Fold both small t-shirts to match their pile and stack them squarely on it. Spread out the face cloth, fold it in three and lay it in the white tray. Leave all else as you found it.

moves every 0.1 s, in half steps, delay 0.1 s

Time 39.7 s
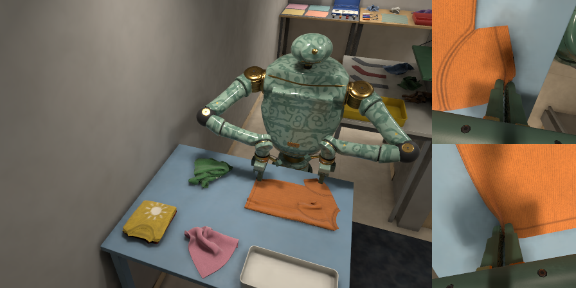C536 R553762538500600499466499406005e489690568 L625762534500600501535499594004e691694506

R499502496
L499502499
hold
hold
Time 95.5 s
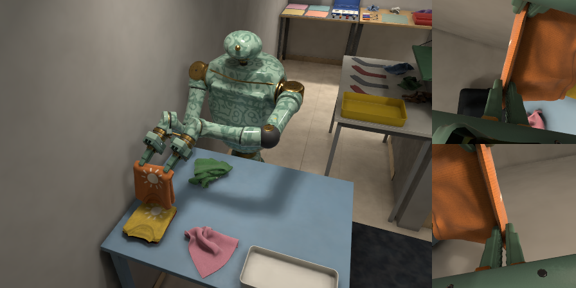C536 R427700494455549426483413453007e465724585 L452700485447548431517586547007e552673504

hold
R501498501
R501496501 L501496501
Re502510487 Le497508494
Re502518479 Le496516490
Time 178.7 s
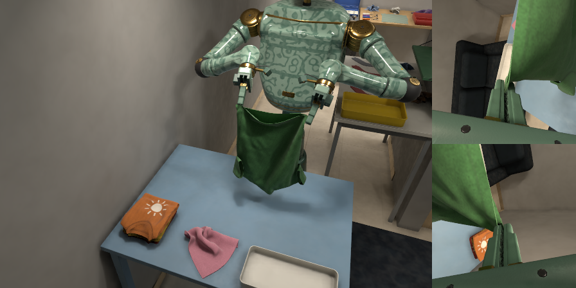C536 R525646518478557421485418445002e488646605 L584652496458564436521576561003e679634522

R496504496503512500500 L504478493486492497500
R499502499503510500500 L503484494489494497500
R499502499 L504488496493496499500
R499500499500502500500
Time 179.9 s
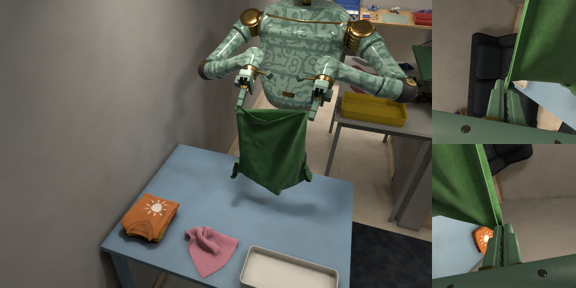C536 R524647516472558423480418446002e491648602 L585647494464557427520582554003e675634521

hold
hold
hold
hold
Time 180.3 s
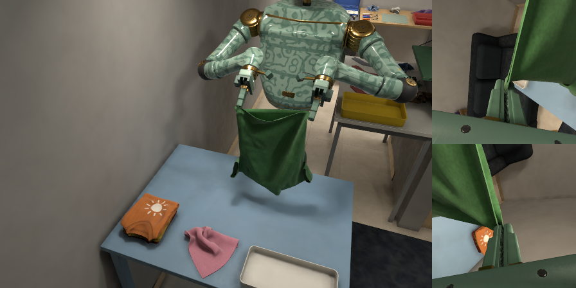C536 R524647516472558423480418446002e491648602 L585647494464557427520582554003e675634521

hold
hold
hold
hold
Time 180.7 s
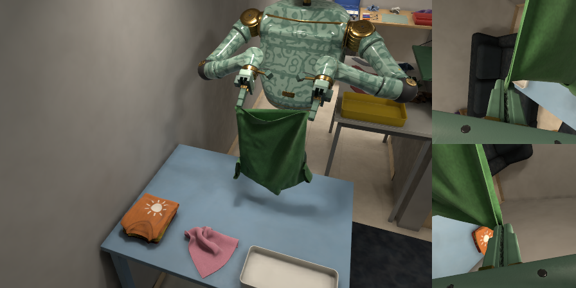C536 R524647516472558423480418446002e491648602 L585647494464557427520582554003e675634521

hold
hold
hold
hold
hold
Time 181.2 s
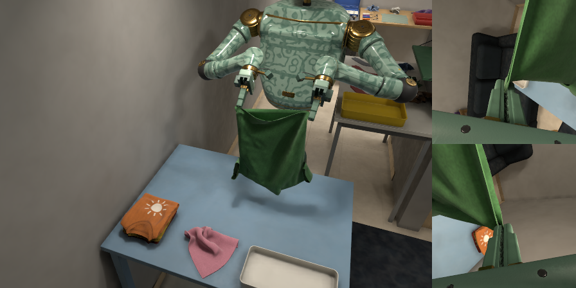C536 R524647516472558423480418446002e491648602 L585647494464557427520582554003e675634521

hold
hold
hold
hold
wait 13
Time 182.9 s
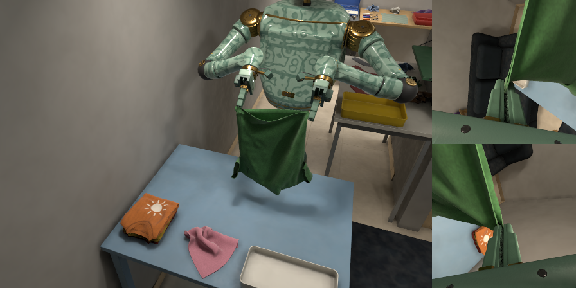C536 R524647516472558423480418446002e491648602 L585647494464557427520582554003e675634521

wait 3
B501500498
B505500489
B511500476
B516500464
B520499456
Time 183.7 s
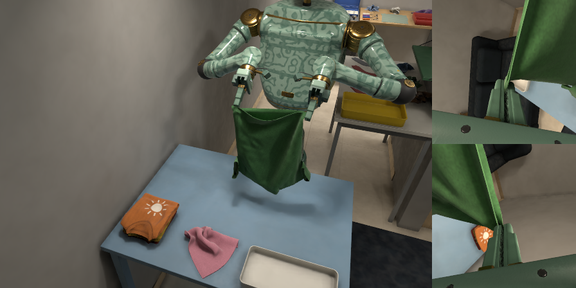C536 R520647518469557424478418447002e489648603 L580647493461557428521582553003e670634516

B522499453
B521499456
B517499462
B512499473
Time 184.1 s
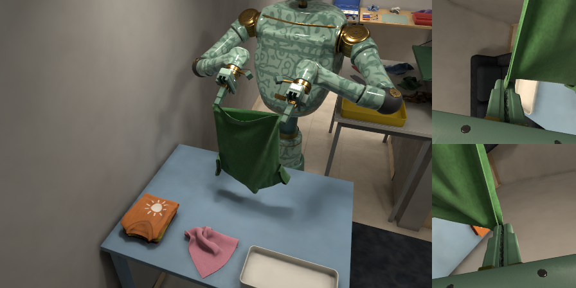C536 R501647521459558430471418450002e483648611 L557648489451557434529582550003e650634499

B506500487
hold
hold
hold
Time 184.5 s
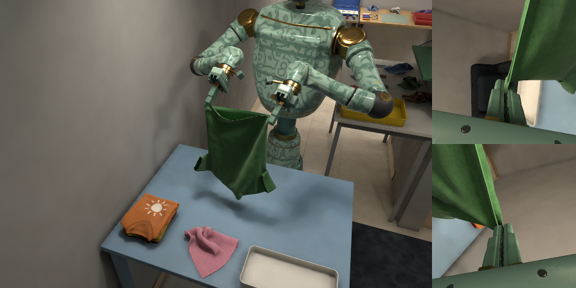C536 R495647524455558432468418452002e482648614 L549647488448557437531582548003e642634494

hold
hold
hold
hold
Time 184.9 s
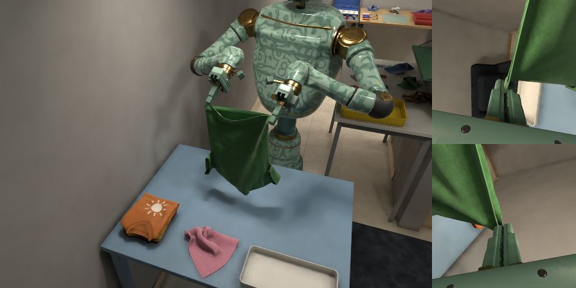C536 R495647524455558432468418452002e482648614 L549647488448557437531582548003e642634494

Re493488501
R500498500e475460503
Re462436504
Re462426504
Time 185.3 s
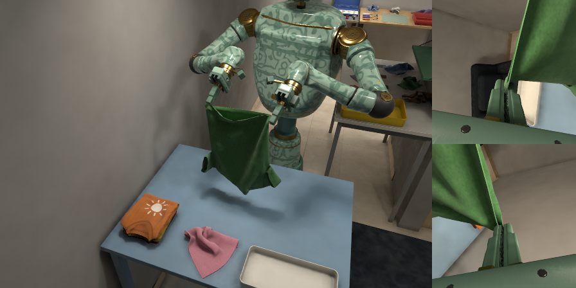C536 R495647524455558432469418452002e479644614 L550647488448557436531582548003e643634494

Re466424503
Re472424500
R501498501e477424500
Re484420496
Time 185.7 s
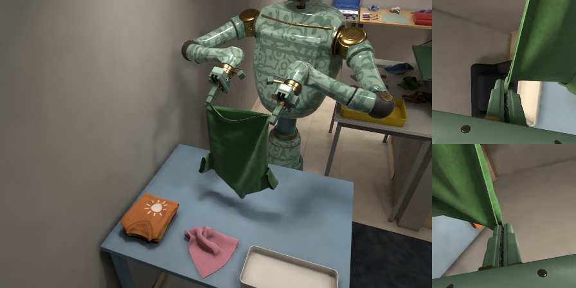C536 R495647524455557432469418452002e471623614 L550647488448557437531582548003e643634494

Re489420494
Re494432494
R501498504 L501498499500502500500
R504498507500502500500 L501498496501504499500
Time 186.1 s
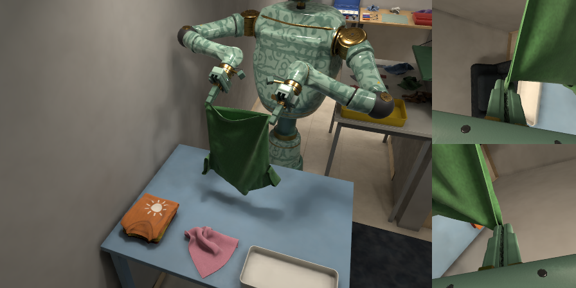C536 R495647524455558432469418452002e469610613 L550647488448557437531582548003e643634494

R507500510501506499500 L500498494503506497500
R513500513503510497500 L499500493503510497500
R517500514504514496500 L497502491503514497500
R520500517504514496500 L496500490503516497500
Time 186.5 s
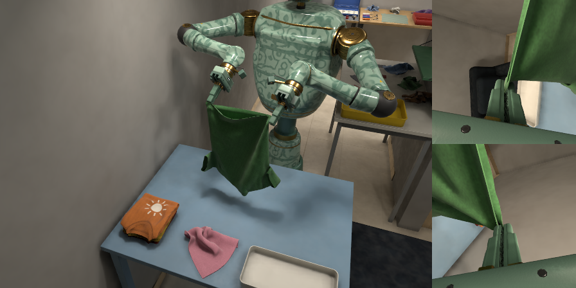C536 R496647526453559434465419452002e470610612 L549647487446559440535580548003e645633494

R522500520503516494500 L496498490504518496500
R525500523503518494500 L493498490503518494500
R528500523504520493500 L492500489503520494500
R530502521504522493500e519468462 L490502487506522494500
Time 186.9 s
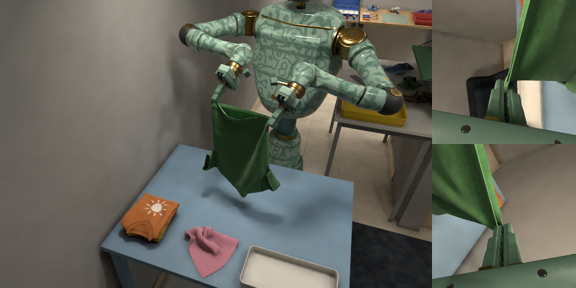C536 R501648530448562442457422455002e472608606 L548648485441562449544578545003e649630494

R531502523504522493500e524454459 L489502489506524494500e510486499
R531502523504524493500e529452461 L487500490504524493500e506488500
R534500523503524492500 L486498491503522492500e500486497
R534504523504522490500 L486504494503522492500
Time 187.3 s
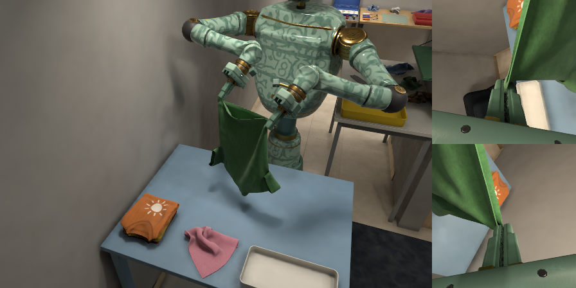C536 R508648535443567453445426462002e478600598 L545648482436567462555574539003e651627493

R531500520504522490500 L483500494504522493500
R530500516503522492500 L482500496504522493500
R530502516503520492500 L483502497501522493500
R527502516501518490500 L483502500501520493500
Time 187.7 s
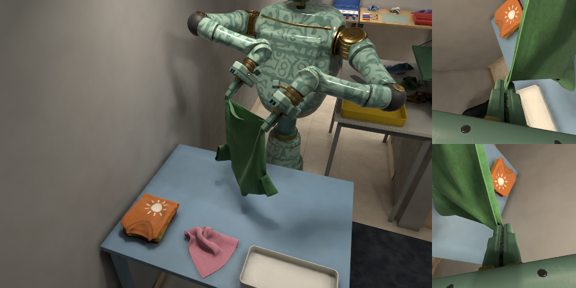C536 R515649540440572466434431471002e486589590 L541649480436573476567569529003e647625492

R521500516500518492500 L480500503501518493500
R517500514500516494500 L480500503501516493500
R510502507501510496500 L489502503501510496500
L497500500
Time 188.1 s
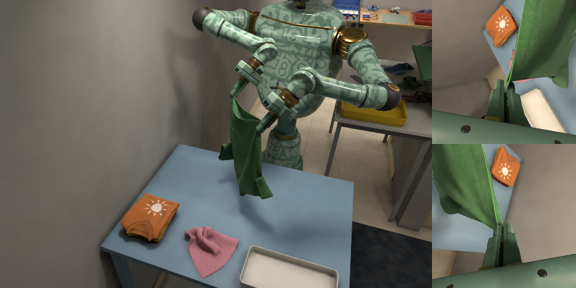C536 R519649543440575473427435479002e490586588 L537649480437576485573565521003e643625492

R501500501
hold
hold
hold
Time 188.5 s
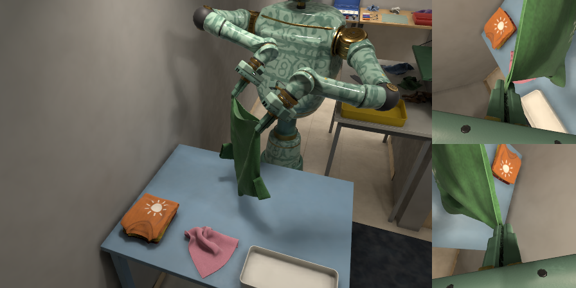C536 R520649543440576474426435480002e490585587 L537649480437576486574564520003e642625491

R499498501
R497498503 L500500503
hold
hold
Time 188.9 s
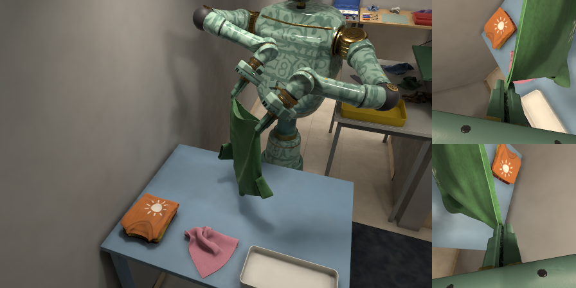C536 R519649543440576474426435480002e490585588 L537649480437576486574564520003e642625491

R501500501 L500498500
hold
hold
hold
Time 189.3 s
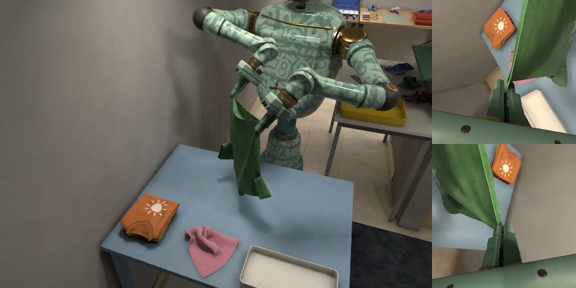C536 R519649543440576474426435480002e490585588 L537649480437576486574564520003e642625491

R506500509499508496500 L484500504500510497500
R513502516499518493500 L469502508500518492500
R511504520499520490500e506494497 L460504511499522490500
R508504520499522490500 L456504512500522492500
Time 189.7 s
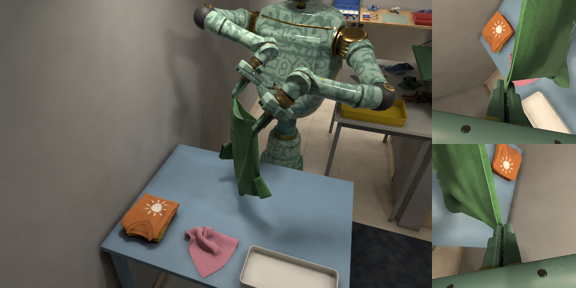C536 R521650545441577478424437485002e491584587 L533650481439578491577562515003e638624491

R507504518499522490500 L453502515501522490500
R507502518497522489500 L452504517500522489500
R504504518497522489500 L449504519499522490500
R501504518499522490500 L449504522497522491500
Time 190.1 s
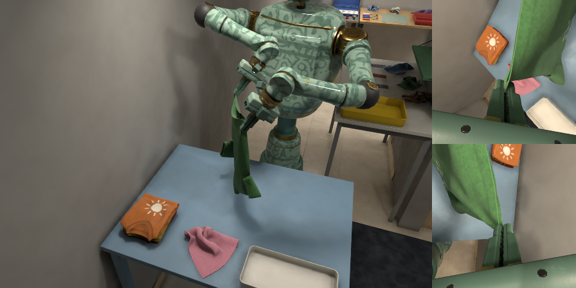C536 R522651549444582486417444499002e491582588 L523651484444583501583556501003e624623492

R500504517499522490500 L450502521497522491500
R500504514496520490500 L452502519497522491500
R498504513494518491500 L455502522497520491500
R498504513497518491500 L457502522497516494500
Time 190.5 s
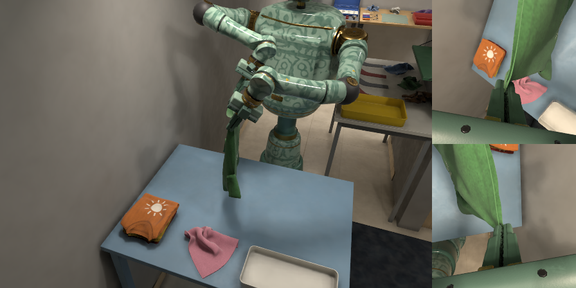C536 R522652553449586493414450514002e490581589 L512652488451587509586549486003e608620496

R497502511499516493500e489508508 L460502520497514494500
R499502510497514494500e489508508 L465502518497514494500
R497502508496510496500e491502508 L470502515496512496500
R497502506497508497500 L477500514497510497500
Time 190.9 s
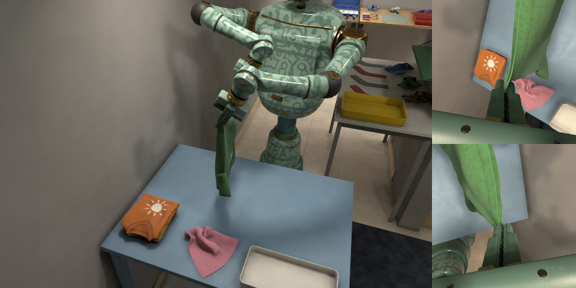C536 R521653555453588497414455526002e488582591 L502653492458590514586544474003e595617502

R499500504499508499500 L484500510499506499500
R500500503499504499500 L491500506499502499500
L497498503
hold
